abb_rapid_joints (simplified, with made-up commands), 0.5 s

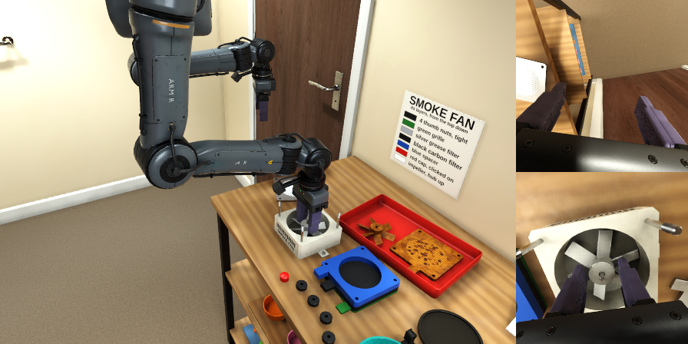R joints -14 3 -25 94 16 -79 -10, 309 -123 849, 0 0 -100, -34 94 0, 44. L joints -31 -8 14 129 5 -97 -21, 240 314 991, 0 0 -100, 0 100 0, 94. Torso joints 727. Base. Camera 89 -836 1482, 10 84 -54, 99 -12 0
T_ROB_R: MoveAbsJ [-13.7,3.4,-24.8,93.5,15.6,-79.3,-10.4], v10, fine, tool0;
T_ROB_R: g_MoveTo 43.8;
T_ROB_L: MoveAbsJ [-30.7,-7.7,14.0,128.9,5.3,-97.3,-21.2], v10, fine, tool0;
T_ROB_L: g_MoveTo 94.0;
Set_torso [727.3];
Set_base [0.0,0.0,0.0];

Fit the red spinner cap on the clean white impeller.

T_ROB_R: MoveAbsJ [-14.8,5.7,-26.0,100.2,16.6,-84.2,-9.9], v60, fine, tool0;
T_ROB_R: g_MoveTo 33.8;
Set_base [0.0,0.2,0.0];
